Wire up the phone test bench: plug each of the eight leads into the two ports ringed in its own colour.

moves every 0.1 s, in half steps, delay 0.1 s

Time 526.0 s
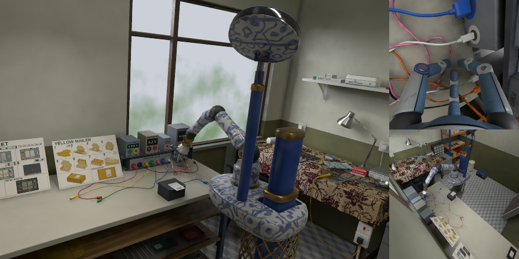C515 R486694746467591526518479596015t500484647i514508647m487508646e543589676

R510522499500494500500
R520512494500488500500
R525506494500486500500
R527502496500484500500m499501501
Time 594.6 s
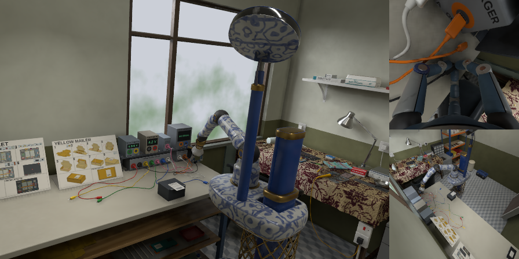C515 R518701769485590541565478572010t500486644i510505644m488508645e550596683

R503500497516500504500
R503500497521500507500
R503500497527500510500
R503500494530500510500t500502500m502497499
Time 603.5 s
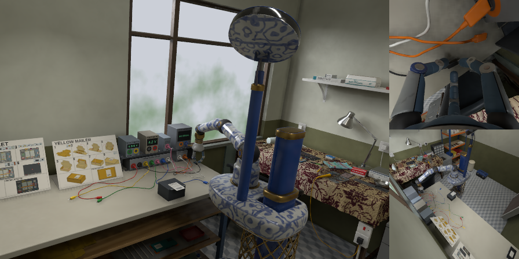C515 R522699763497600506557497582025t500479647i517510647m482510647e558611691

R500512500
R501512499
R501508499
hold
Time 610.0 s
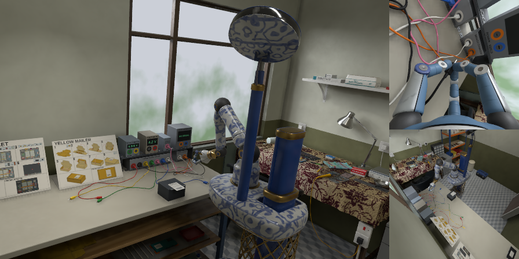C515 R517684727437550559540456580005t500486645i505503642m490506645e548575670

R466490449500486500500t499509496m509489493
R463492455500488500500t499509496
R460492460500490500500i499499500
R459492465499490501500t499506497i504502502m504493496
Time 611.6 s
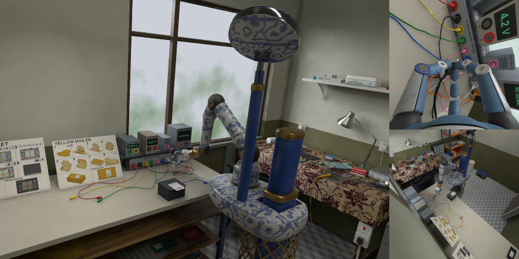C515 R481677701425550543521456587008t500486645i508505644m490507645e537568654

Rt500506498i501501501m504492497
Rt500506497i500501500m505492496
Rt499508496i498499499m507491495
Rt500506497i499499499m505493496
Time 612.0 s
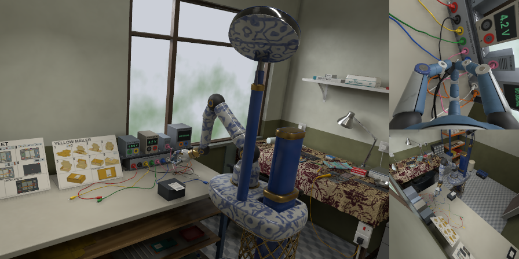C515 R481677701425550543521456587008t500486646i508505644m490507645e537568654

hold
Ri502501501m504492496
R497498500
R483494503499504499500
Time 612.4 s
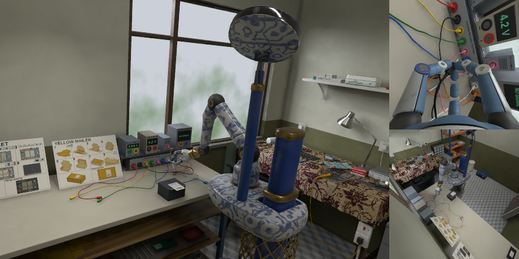C515 R481677701425550543521456587008t500486646i508505644m490507645e537568654

R469488506499508496500i498499499m505493496
R456482507497510494500e486488463
R451478510496512493500
R446478511496514493500i501500500m505491496
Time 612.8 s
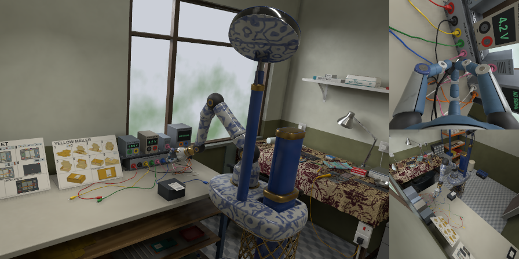C515 R474675702429553546525457587008t500486646i508505644m490507645e535567649

R446478509496514493500t500508496i498499499m506490495
R446478509496514493500t500509496i496498498m508489494
R446478509496514493500t499510495i494497497m509488493
R445478510496514493500t499511494i493496495m511487491
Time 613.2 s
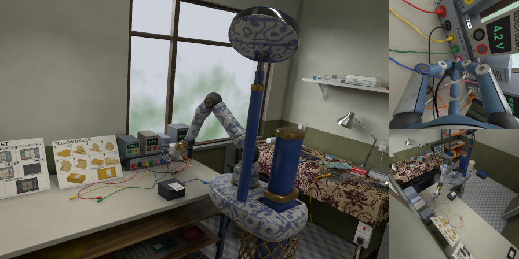C515 R462670705437558551531459586008t500486645i508505643m490507645e532565642

R445478510496514493500t499513493i491495494m512486490
R448480513494514494500
R451484516494514494500
R460490520496516496500t499511495i495497497m510488493
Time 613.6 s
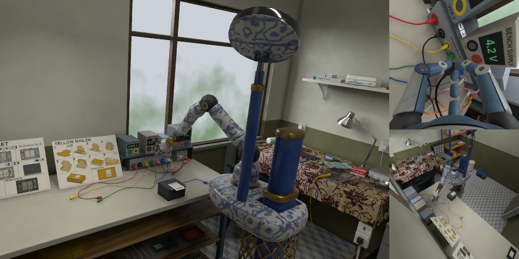C515 R451666707446564555538461584007t500487645i507505643m490507645e526567635

R472498523499516496500t499509495i497498498m508489494
R480504528499514496500t499511495i495497497m510488493
R487510530497514497500t499512494i493496496m511486491
R493510530499514499500t499511494i495497496m510487492
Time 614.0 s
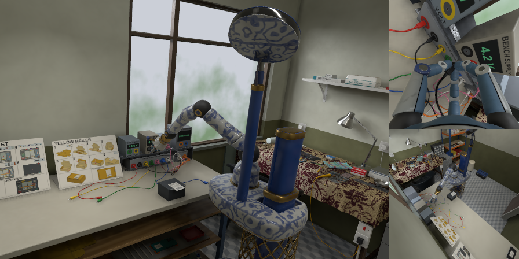C515 R445666713454567558546462580007t500486645i507505643m490507645e518574628

R494508523500510500500t500509496i498499499m507489494
R497504511
R501500504500502500500
hold
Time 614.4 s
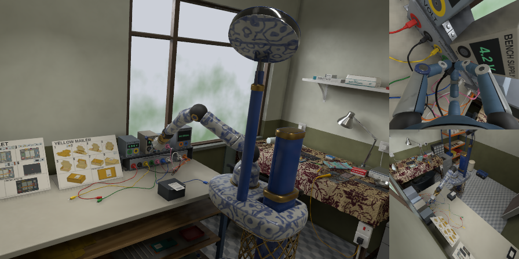C515 R444668717458568560550462578007t500486646i508505644m490507645e514580627

R500500500
hold
hold
R494498506499500499500
R487498513
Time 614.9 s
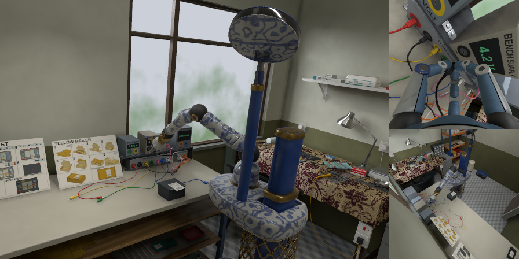C515 R444668717458568560551462578007t500486646i508505644m490507645e513580627

R486498514497498497500
R487498513
R492498508
hold
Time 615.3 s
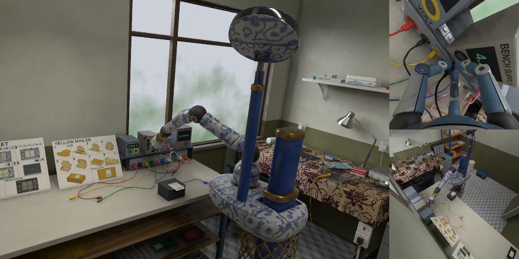C515 R441668720459570559549463579007t500486646i508505644m490507645e512582629

R500498500
hold
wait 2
R500498503499500499500
R497498506
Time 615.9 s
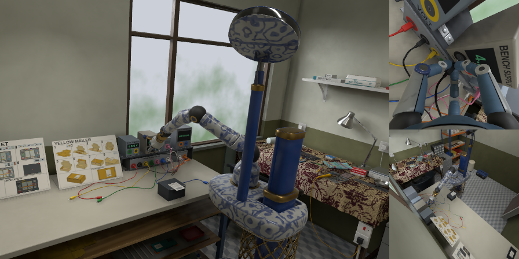C515 R441668720459569559549463579007t500486646i508505644m490507645e512583630

R494498508
R493498510
R493498510
R494500508t499510495i498499499
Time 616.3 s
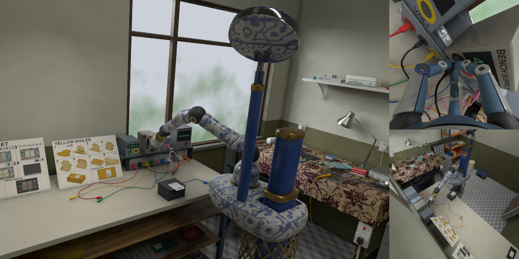C515 R440667721459570558549463579007t500486646i508505644m490507645e512584631

R496500507
R496500507t499511494i497498498m509488493
Rt499513493i495497497m510487492
Rt499514492i494496495m512486490
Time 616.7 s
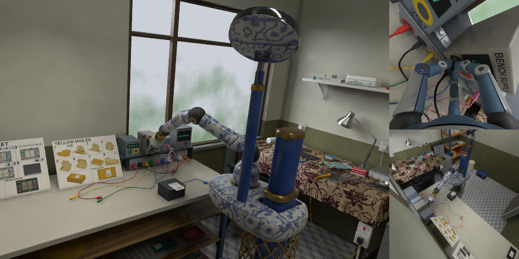C515 R439667722459570558549463579007t500486646i507504643m490506645e512585632

Rt499514492i494496496
Rt499513493
Rt499515492i493496495m513486489
R497502506503498503500t499516492i492495495m514485489
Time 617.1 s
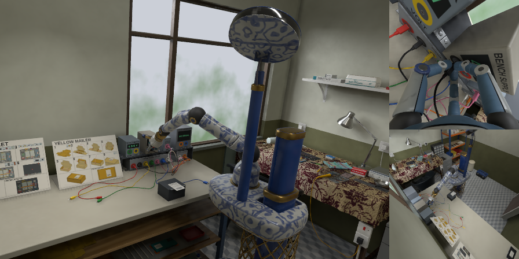C515 R439667722459570559549463579006t500486645i506504643m489506645e512585632

R497504506506496506500t499516491i492495494
R499504507510496507500t499515492
R497504506510496507500
R497502506
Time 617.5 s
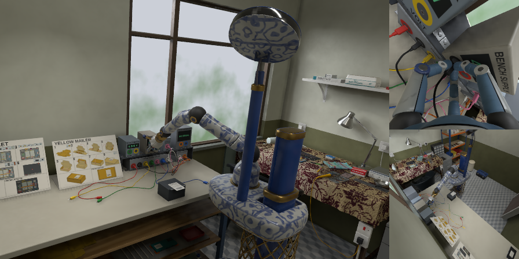C515 R439668723456566560549461578006t500486645i506504643m489505644e512584632

hold
R497500506
Rt499515492i493495495
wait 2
R499500501
hold
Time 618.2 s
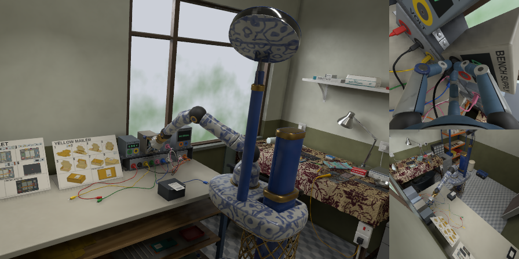C515 R439668723454564561548460578006t500486645i506504643m489505644e513584633

hold
hold
R500500500
Rt499515492i494495495
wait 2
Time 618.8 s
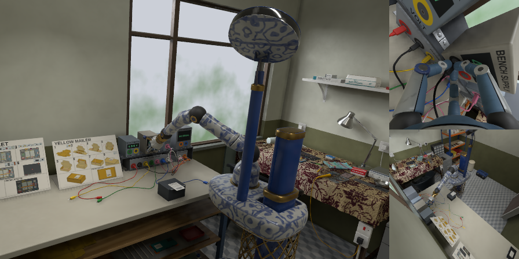C515 R439668723454564561549460578006t500486645i506504643m490506644e513584632

Rt499511495i496496497m511490493
Rt500503498i499499499m503497498
Rt500499500i501500500m499500500
R497500503t500499500i501501500m499500500
R497500506t500498500i502501500m498500500
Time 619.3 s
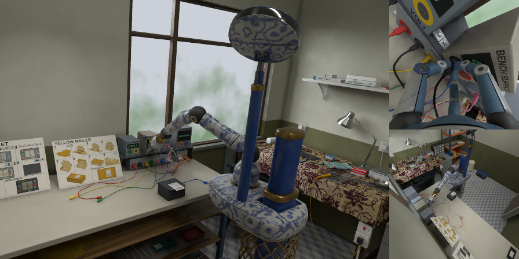C515 R439668723454564561549460578008t500485646i506504643m488507645e513584632

hold
Ri504502501
hold
R504502496500500500500t500501500i505503502
R524502470504500504500i506503502
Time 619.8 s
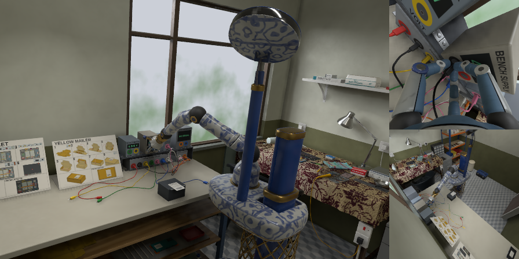C515 R439668723454564562549460578010t500483646i506504642m487507645e513584633

R540500452507500507500t500501501i507504504m500500502
R528502466510498510500t500503501m498502502
R507504493511500508500t500503501m498502501
R499506504511500508500t500505500
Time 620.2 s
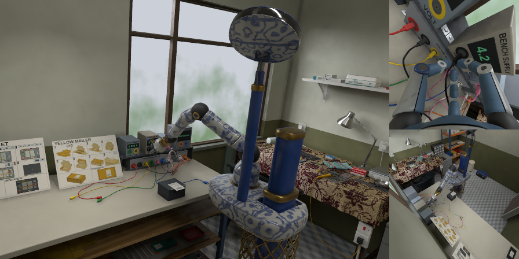C515 R444668716449557565550459576015t500485647i514508647m486508647e515579629

R499504501508500508500t500501500i499499500m501499500
R500502500t500506497i491494496m510494496
R500502500501500501500t500502500i497498500m502499500
Ri496498501m503498501
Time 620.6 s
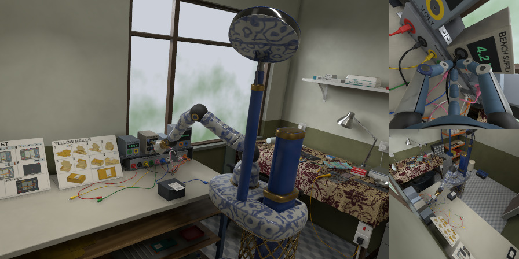C515 R444669717447551568553457574006t500490645i510506645m490506645e514580629

Rt500498501i502501501m502499501
R499498504t500502499i497498498m503498498
R497496506t500506497i493496496m507496496
R496496507
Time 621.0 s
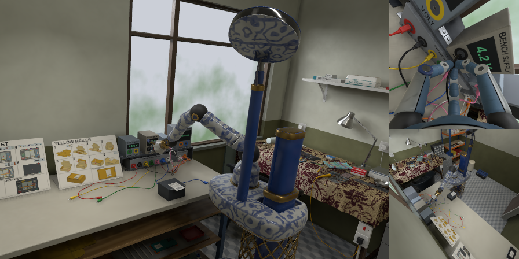C515 R444669717447551568552457573006t500489646i509505646m490505646e514580629

R494498508
R492498511
R489500514
R487500516t500507497i495497497m508497496
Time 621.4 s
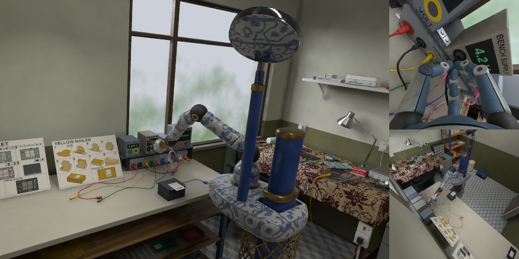C515 R443668718447551568552457574003t500490646i506504644m489505646e514581629

R490500516i495497497m509496495
R490500516t500505498i498499499m507497497
R489500517
R492500514
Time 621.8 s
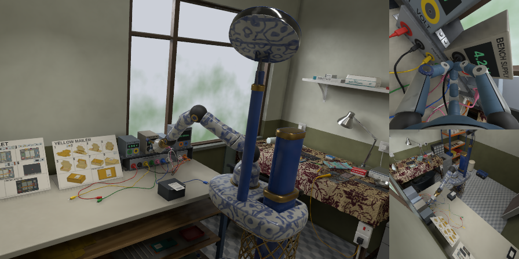C515 R442668719447552567552457574002t500491646i505503644m489505646e513582630

R492502514
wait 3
R494502511m506497497
R497502508t500500499i503501500m502500498
R500502506t500492500i510506502m495504500
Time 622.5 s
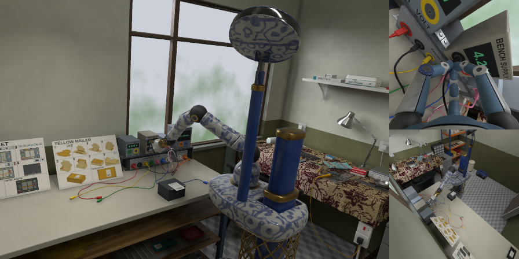C515 R441668719447552567552457574002t500491646i505503644m489505646e513582630

R503500503t500487501i515508503m491506501
R510496493t500487502m491506502
R516490482t500492501
R517484477t500498500
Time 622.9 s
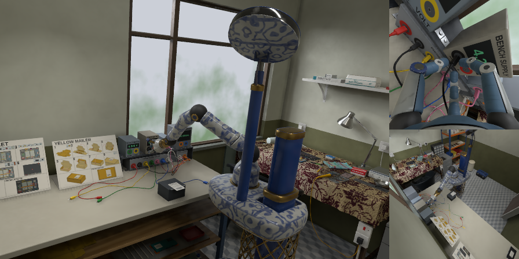C515 R442668719447551568553457573025t500479647i517510646m482510646e514581630

R518480476
R527474467
R537468460
R549470465499502499500
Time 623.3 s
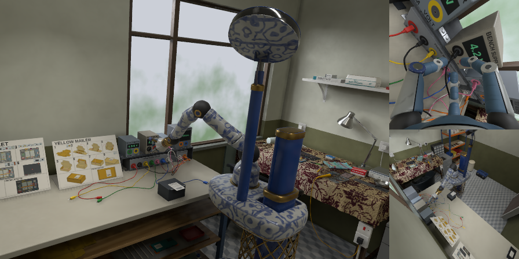C515 R448663712447551568552457574030t500477647i520511647m480512647e517575626

R561478476496504496500
R574486494492504494500
R586494510489506492500
R592502521486508489500
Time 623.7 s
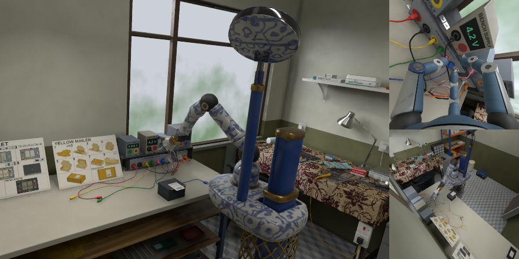C515 R462658708450555567553458574030t500477647i520511647m480512647e525564623

R589506527486508489500
R588508534484508490500
R583512541484510490500t500503500i498499500m503498500
R575516547483512489500t500503499i497498499m504498498
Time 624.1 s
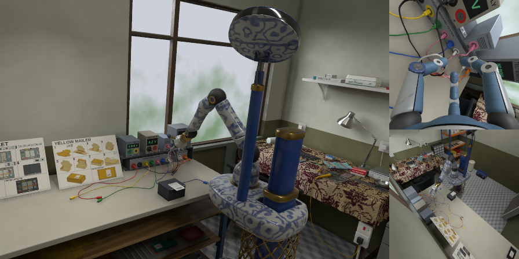C515 R482660715458565563554462575030t500477647i520511647m480512647e536558630

R564520552482512490500t500507497i491495496m509494495
R557522559482512490500t500501499i498499499m502498499
R552526564482514490500t500504499i494497498m506497498
R548526565482514490500t500508497i491495496m509495496
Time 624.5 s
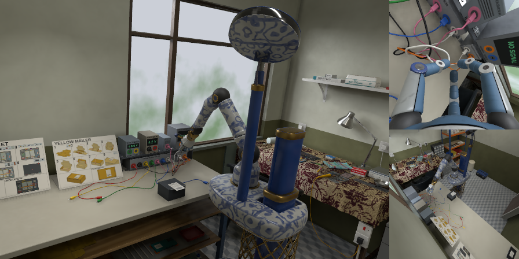C515 R495665726469576557558467575018t500482645i514508644m486508644e542558641

R548526565482514493500t500510496i488493494m512493494
R544528564482512493500t500495502i506504503m493504503
R534530559484512493500t500491504i510506505
R518532552486510494500t500490505e500540551
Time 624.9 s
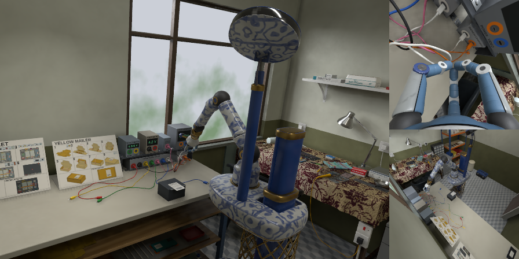C515 R506671740480585549564474573010t500485644i510506643m490505643e544563653

R506532545487508496500t500495502e499542547
R497532540490506496500t500498501
R490534535492506497500
R489530528492504497500t500501500
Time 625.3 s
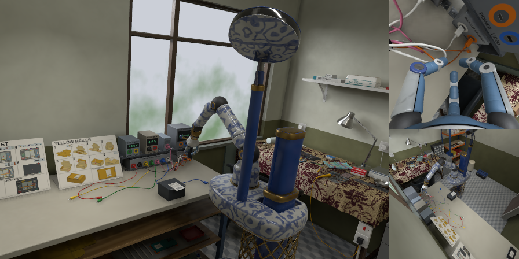C515 R506679749485590542567478571026t500477648i517510646m483510646e543572663

R492522523494502497500
R496512513t500502499
Rt500502499
Rt500503499
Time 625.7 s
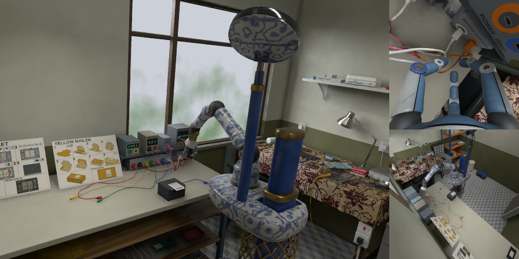C515 R505683753488591539568479571025t500478648i517510646m483510646e540580668

hold
hold
R508496508
R517494514
